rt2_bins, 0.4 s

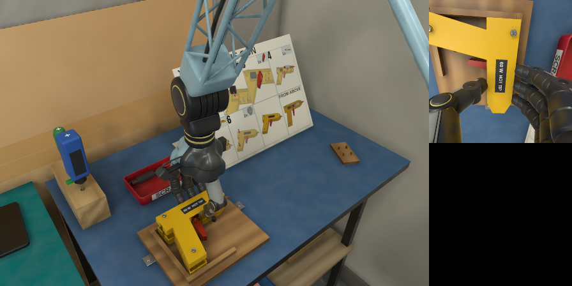R 674 -120 818, 4 0 -100, 100 -8 4, 41, tips 0 -34 176, 30 31 178, 0 31 178, -30 31 178. Camera 233 230 1407, 59 -53 -60, -67 -74 -1

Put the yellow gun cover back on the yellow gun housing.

0 128 127 116 128 131 126 211 128 128 128 128 128 128 128 128 128 128 128 128
